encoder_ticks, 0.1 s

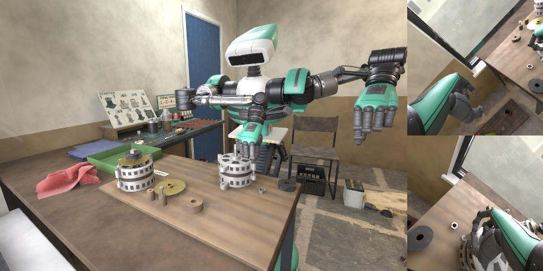R joints 96 3 -92 104 53 -96 103, 409 135 102, -3 1 -100, 100 -5 -3, 1, tips 18 35 106, 24 56 108, 6 45 63, -10 43 56, -22 41 51. L joints 62 116 -47 123 107 -53 0, 399 416 221, 0 1 -100, -98 21 0, 19, tips 15 -23 124, 15 -71 125, 6 -44 74, -10 -40 66, -21 -39 60. Torso joints 228. Base. Camera 1018 361 371, -79 -56 -25, -57 82 -5
3141,2076,996,3226,2648,957,3221,1,18,35,106,24,56,108,6,45,63,-10,43,56,-22,41,51,2758,3372,1514,3443,3270,1442,2052,19,15,-23,124,15,-71,125,6,-44,74,-10,-40,66,-21,-39,60,228,0,0,2048

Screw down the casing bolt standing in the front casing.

3126,2022,1006,3166,2660,863,3332,0,19,44,102,21,48,103,6,45,63,-10,43,56,-22,41,52,2757,3370,1515,3442,3270,1441,2052,19,15,-23,124,15,-71,125,6,-44,74,-10,-40,65,-21,-39,60,228,0,0,2048
